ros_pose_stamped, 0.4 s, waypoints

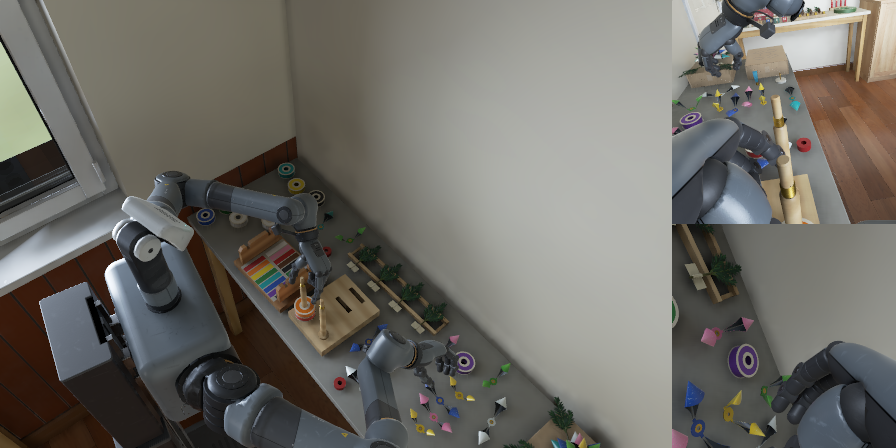R 557 -262 148, 15 -48 -86, 95 32 -2, 31, tips 17 23 124, 26 70 125, 6 71 125, -15 70 121. L 385 106 160, -46 -15 -88, -35 94 2, 48, tips 17 -2 123, 27 -90 125, 6 -44 75, -13 -40 66. Camera 68 -662 1479, 30 55 -78, 88 -48 -1
right_pose: {position: {x: 0.5574, y: -0.2622, z: 0.1482}, orientation: {x: 0.561, y: 0.786, z: -0.159, w: 0.206}}
right_gripper: {position: 0.0312}
right_thumb: {thumb_x: 0.0167, thumb_y: 0.0228, thumb_z: 0.1236}
right_index: {index_x: 0.0256, index_y: 0.0703, index_z: 0.1252}
right_middle: {middle_x: 0.0056, middle_y: 0.0707, middle_z: 0.1250}
right_ring: {ring_x: -0.0147, ring_y: 0.0705, ring_z: 0.1210}
left_pose: {position: {x: 0.3855, y: 0.1061, z: 0.1600}, orientation: {x: 0.175, y: -0.953, z: 0.035, w: 0.246}}
left_gripper: {position: 0.0483}
left_thumb: {thumb_x: 0.0166, thumb_y: -0.0020, thumb_z: 0.1234}
left_index: {index_x: 0.0275, index_y: -0.0896, index_z: 0.1251}
left_middle: {middle_x: 0.0056, middle_y: -0.0441, middle_z: 0.0747}
left_ring: {ring_x: -0.0131, ring_y: -0.0402, ring_z: 0.0663}

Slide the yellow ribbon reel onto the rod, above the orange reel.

right_pose: {position: {x: 0.5574, y: -0.2623, z: 0.1482}, orientation: {x: 0.561, y: 0.786, z: -0.158, w: 0.206}}
right_gripper: {position: 0.0314}
right_thumb: {thumb_x: 0.0168, thumb_y: 0.0224, thumb_z: 0.1235}
right_index: {index_x: 0.0257, index_y: 0.0703, index_z: 0.1252}
right_middle: {middle_x: 0.0056, middle_y: 0.0708, middle_z: 0.1249}
right_ring: {ring_x: -0.0148, ring_y: 0.0702, ring_z: 0.1209}
left_pose: {position: {x: 0.4021, y: 0.1154, z: 0.2414}, orientation: {x: 0.203, y: -0.947, z: 0.041, w: 0.245}}
left_gripper: {position: 0.0488}
left_thumb: {thumb_x: 0.0174, thumb_y: -0.0021, thumb_z: 0.1234}
left_index: {index_x: 0.0276, index_y: -0.0898, index_z: 0.1251}
left_middle: {middle_x: 0.0056, middle_y: -0.0440, middle_z: 0.0750}
left_ring: {ring_x: -0.0132, ring_y: -0.0401, ring_z: 0.0662}
